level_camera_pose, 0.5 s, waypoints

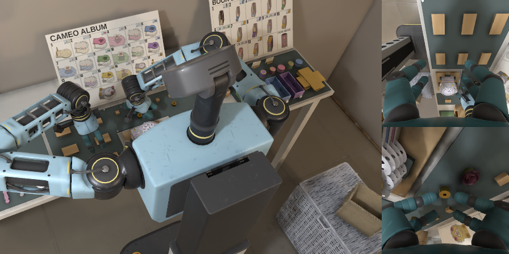R -45 1196 935, 13 95 30, -92 0 38, 25, tips 19 -21 109, 19 21 109, -19 21 109, -19 -21 109. L -187 1065 715, 16 98 8, -45 0 89, 70, tips 19 43 131, 19 -43 131, -19 -43 131, -19 43 131. Base. Camera 1204, 10 80 59, 99 -12 0
R489799484513595530408500538025t500500500i500500500m500500500r500500500 L453766429516598508455500589070t500500500i500500500m500500500r500500500 B500500500

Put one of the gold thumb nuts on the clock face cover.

R489799484512595530408500538013t500507500i500493500m500493500r500507500
